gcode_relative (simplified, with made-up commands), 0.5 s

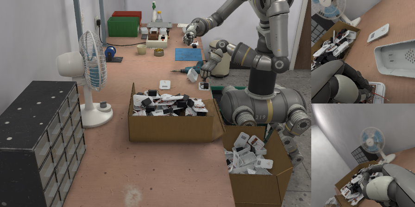R 482 71 955, -41 90 -17, 90 43 10, 0, tips 28 66 79, 24 92 102, 4 33 53, -8 32 50, -18 31 46. L 442 212 781, 6 4 -100, -82 -57 -7, 0, tips 13 -38 104, 19 -43 105, 5 -44 105, -9 -34 55, -18 -33 49. Camera 791 1845 1533, -4 -88 -48, -100 5 -1

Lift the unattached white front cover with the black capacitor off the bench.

T1 G91 G1 X20.2 Y-9.4 Z18.8 A13.6 B13.9 C-3.9 S0.0
T2 G91 G1 X-5.9 Y5.2 Z0.1 A0.0 B0.0 C6.8 S0.0
T2 M100 (thumb) -0.1 -3.8 -1.4
T2 M100 (index) -1.2 1.0 -0.1
T2 M100 (middle) -1.0 0.8 -0.1
T2 M100 (ring) 0.1 0.1 -2.7
T2 M100 (little) 0.3 -0.3 -2.5
